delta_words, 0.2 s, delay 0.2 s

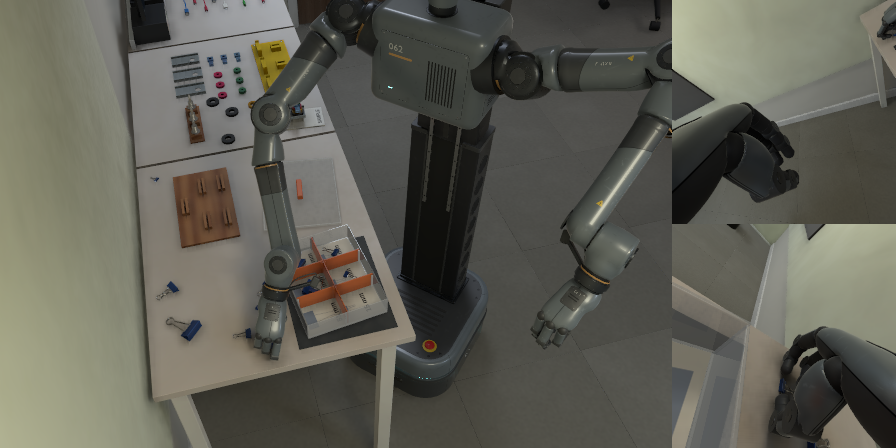R -195 1382 852, -21 98 -2, -10 -4 -99, 13, tips 17 26 107, 26 67 109, 6 44 74, -13 40 67. L 390 1122 715, 0 100 1, 75 -1 66, 15, tips 17 -31 123, 25 -63 125, 6 -63 125, -13 -41 67. Base. Camera 1383, -2 74 67, 100 3 0

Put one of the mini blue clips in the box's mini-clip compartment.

R left 1 down 4 tipaway 0 close 3t500503501i499497501m500500500r500500500 L right 0 open 1t500500500i500500500m500500500r500500500 B500500500
